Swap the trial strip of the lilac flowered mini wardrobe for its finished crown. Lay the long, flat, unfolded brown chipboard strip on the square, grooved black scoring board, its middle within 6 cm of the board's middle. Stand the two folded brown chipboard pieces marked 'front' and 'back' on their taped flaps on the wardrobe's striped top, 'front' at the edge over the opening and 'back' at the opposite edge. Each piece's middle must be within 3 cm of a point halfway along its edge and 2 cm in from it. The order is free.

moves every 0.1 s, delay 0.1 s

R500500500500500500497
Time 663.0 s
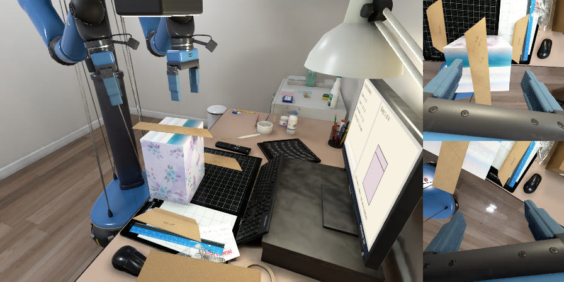C529 R431555412513599494534490407094e371529467 L480556421502600493454495412094e449526494

R499500499499499500500 L499500500500499500500
R497500496499497500491 L498500500499497500492
R493502492498494501500 L496502501498493500500
R490503488496492502488 L495504501498490500488
R486504485494489502500 L493505501498487501500
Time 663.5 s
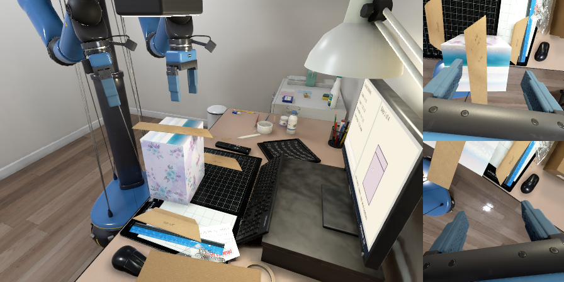C529 R429556410513599492541488409082e370529467 L479556421503600491461493408094e448528494

R483504483494486502500 L492505501497484501489
R480504482494485503500 L491505501496483501500
R478503483493485503500 L491506502496483501500
R477501484493485503500 L491506502496483501500
R477499485493485503500 L491505503497482501500
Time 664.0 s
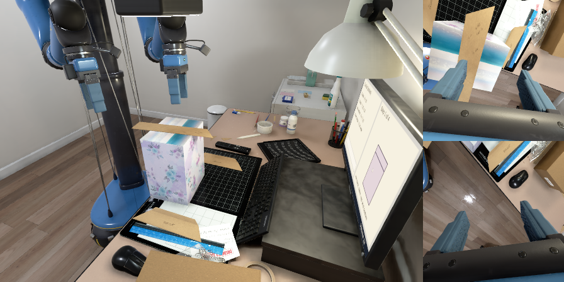C529 R418558400511598483564480426082e365532466 L475560422505599486491487401080e445533498

R476498485493485503500 L491504503497482502500
R476498486494484504500 L490504503496483502500
R475499486494484504500 L490505503496483502500
R476499485494485504500 L490504503496483502500
R476499485494485504500 L490503504497483501500
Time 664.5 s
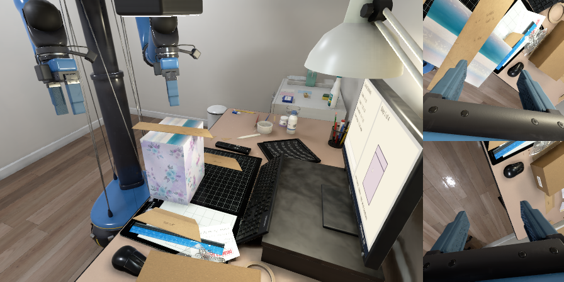C529 R405558392511596475584477451082e358536465 L470562423507598481525480405080e441538502

R477499484493484504500 L491503505497482501500
R478500484493484504500 L491503505496482502500
R477500485494485504500 L490502505496483502500
R477500485494485504500 L490502505497483502500
R478499485494485503500 L490502505497483502500
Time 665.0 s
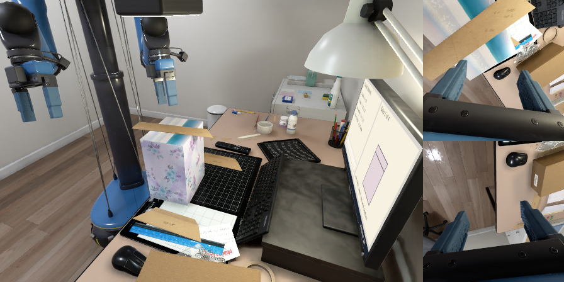C529 R392558383513593467596480482082e351539465 L464564426511597477556475421080e437543507

R480499487494487503500 L490502506497483501500
R482499489495489503500 L489502506496482501500
R487499492496491502500 L490502506496482502500
R491499495497494501500 L490502506497483502500
R495499497499497501500 L491502506497483502500
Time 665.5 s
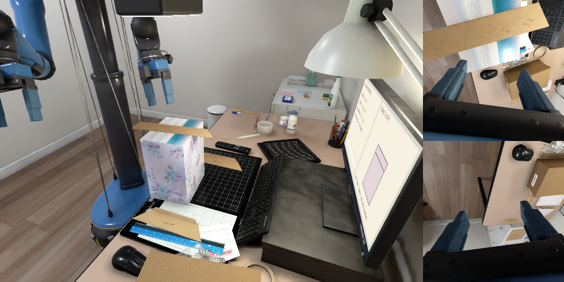C529 R383557377517591462599484505082e345541464 L458565429517595475580472446080e432547511

L491502506497483501500
L490502506496482501500
L490503506496482502500
L490503506496483502500
L490503506497483501500
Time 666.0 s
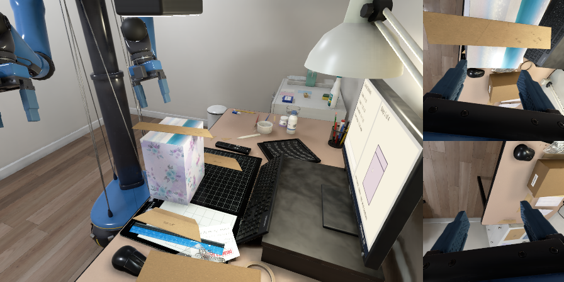C529 R382557376517591462599485507082e344541464 L453566432522594475594472478080e428550515

L490503505497483501500
L491503505496483502500
L491504505496482502500
L491504505496482501500
L491504505496483501500
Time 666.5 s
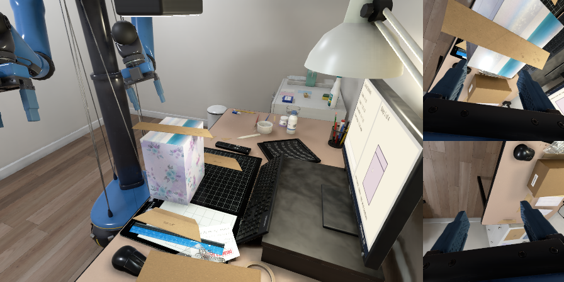C529 R382557376517591461599485507082e344541464 L448569435528593477596474513080e425552518

L490505505496483502500
L491505505496483502500
L491505505496483501500
L491505505496483501500
L490505505496483502500
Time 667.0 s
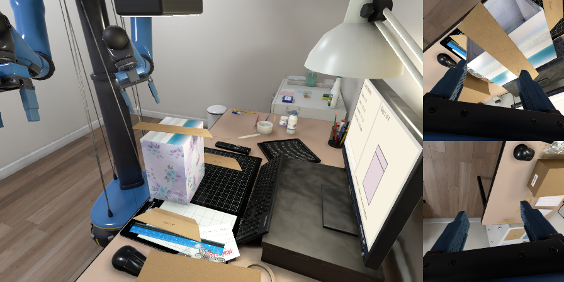C529 R382557376517591461599485507082e344541464 L443571438533592480586479546080e422553521

L491504505495482502500
L491505504495482501500
L491505505496483501500
L490505505496483501500
L490505505495483502500
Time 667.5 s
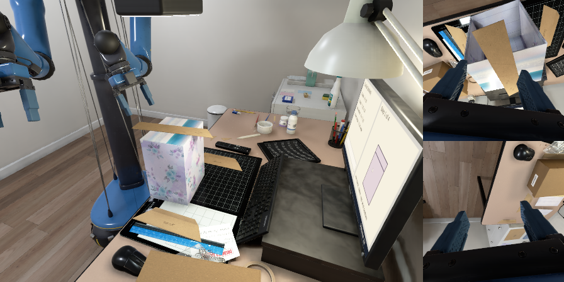C529 R382557376517591461599485507082e344541464 L438574440537591484566486574080e419554522

L491504505495483502500
L491504505495483501500
L490504505495483501500
L491504505496485501500
L493504504496487501500
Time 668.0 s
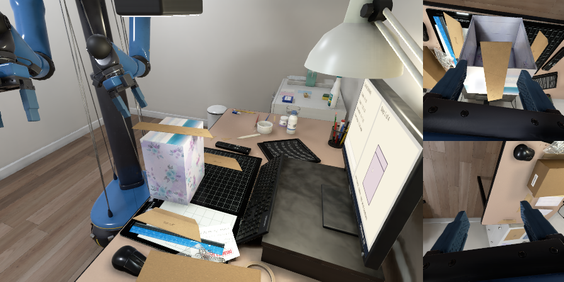C529 R382557376517591461599485507082e344541464 L432577443540591487539496592080e417554524

L494503503497490500500
L496501502498493500500
L498500501
L499500501
L499500501500500500500
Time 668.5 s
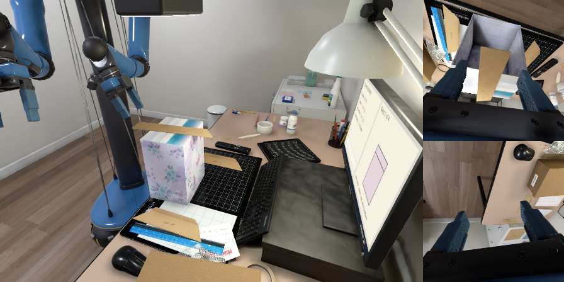C529 R382557376517591461599485507082e344541464 L430578444541591489525500597080e416554524

hold
hold
L501502500
L503505499
L505509499
L506512499
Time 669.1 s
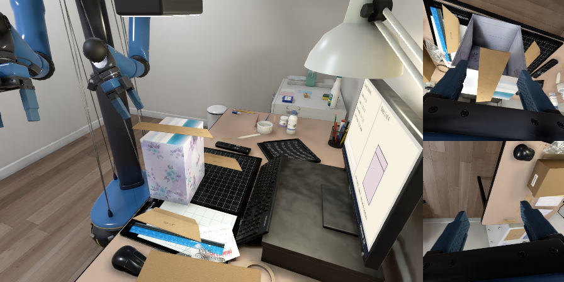C529 R382557376517591461599485507082e344541464 L430579444541591489525500597080e416554524

L507515499
L508517498
L507516499
L506513499
L504509499
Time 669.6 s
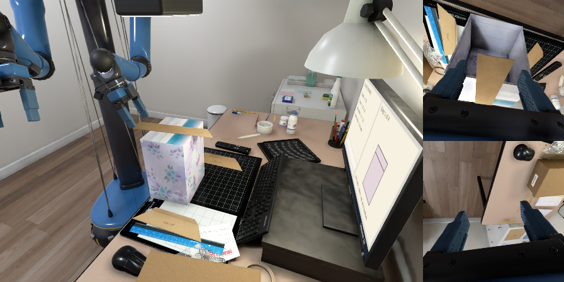C529 R382557376517591461599485507082e344541464 L434588443541591490525500597080e417555526

L502505499
L501502500
hold
L500500500500500500467
hold
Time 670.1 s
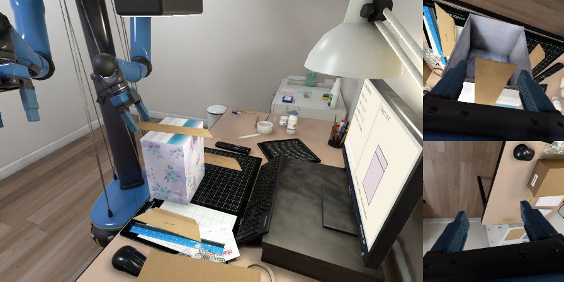C529 R382557376517591461599485507082e344541464 L436590443541591489525500597080e418555527

hold
hold
hold
hold
hold
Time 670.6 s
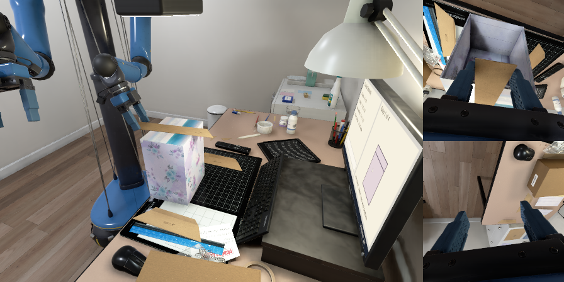C529 R382557376517591461599485507082e344541464 L436591442541591489525500597056e418555526

hold
R504500501499498500500 L500496500
R508502502499496500500 L502493501
R515504503498493501500 L506490503500499500500
R521505504497490501500 L512488505
R527506505497487501500 L522486508500498500500
R531507506497485501500 L532487512500497500500
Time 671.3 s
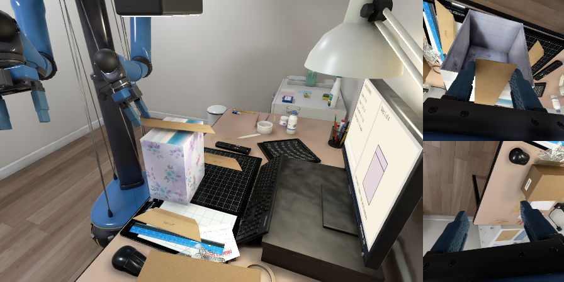C529 R388559377520590461597486517082e346541465 L438586443541591490525500597056e418555526

R534507507496484501500 L540489516500496501500
R535507507496484501500 L544491518500496500500
R534508507496484501500 L547493518500495500500
R533508507496484501500 L548495518500495500500
R534508507496483501500 L548498519500496499500
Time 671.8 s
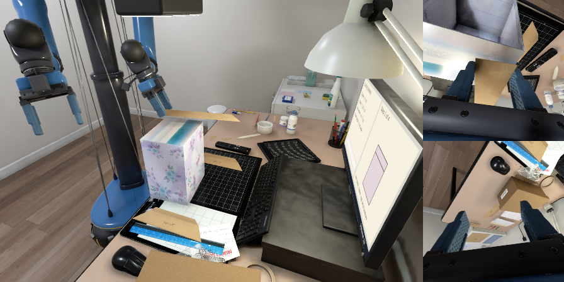C529 R407563380529588462588491547082e351540467 L460581452540591492517501598056e425556530

R534508507496483501500 L548500519500496499500
R534508507496484501500 L548501519500495500500
R534507507496484501500 L548501519500495499500
R534508507496484502500 L548502519500495499500
R534508507496484501500 L548502518500495499500
